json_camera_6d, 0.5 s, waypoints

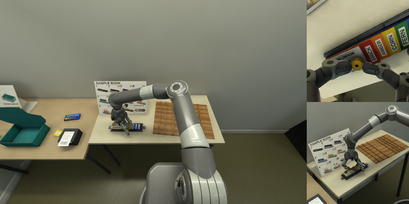R -261 176 959, -9 71 70, 85 43 -32, 17, tips 0 -23 158, 30 101 173, 0 18 159, -30 101 174. Base. Camera 899, 0 -65 -76
{"arm": {"position": [-0.261, 0.176, 0.959], "rotation": [0.523, -0.567, 0.637, 0.847, 0.427, -0.317], "gripper": 0.017, "thumb": [0.000, -0.023, 0.158], "index": [0.030, 0.101, 0.173], "middle": [0.000, 0.018, 0.159], "ring": [-0.030, 0.101, 0.174]}, "base": [0.000, 0.000, 0.000]}

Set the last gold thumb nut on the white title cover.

{"arm": {"position": [-0.262, 0.178, 0.959], "rotation": [0.996, 0.005, 0.092, 0.054, 0.779, -0.625], "gripper": 0.002, "thumb": [0.000, -0.020, 0.156], "index": [0.030, 0.101, 0.174], "middle": [0.000, 0.013, 0.158], "ring": [-0.030, 0.101, 0.173]}, "base": [0.000, 0.000, 0.000]}
